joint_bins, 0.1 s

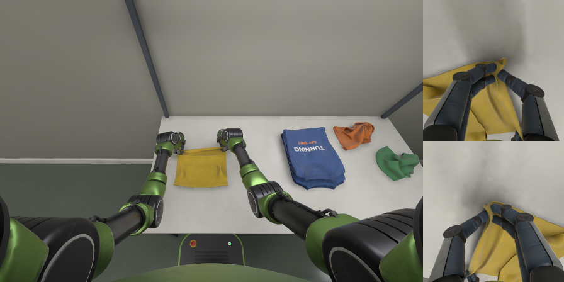R joints -14 21 58 14 -41 159, 634 -69 831, 0 0 -100, -89 -46 0, 1, tips 0 -15 145, 12 3 147, -12 3 146. L joints -1 15 67 19 -45 150, 616 185 828, 0 0 -100, 93 -37 0, 0, tips 0 15 144, 12 -3 146, -12 -2 144. Torso joints 747. Base. Head 0 57. Camera 106 1 1739, 54 0 -84, 0 -100 0

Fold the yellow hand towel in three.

128 124 138 126 122 131 0 128 128 128 128 128 128 128 128 128 128 125 135 127 124 130 0 128 128 128 128 128 128 128 128 128 128 128 128 128 128 128
